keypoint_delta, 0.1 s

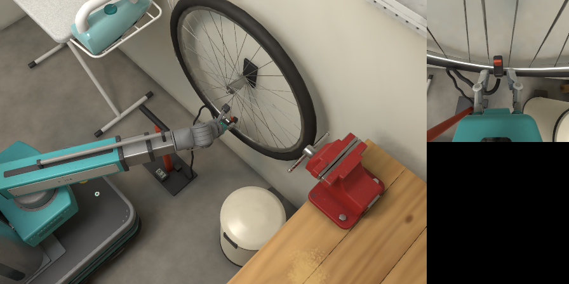R 42 1378 805, 48 62 62, 79 0 -62, 30. Camera 1880, -1 89 46, 100 1 0

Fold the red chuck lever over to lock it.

R477500476470501523530501476
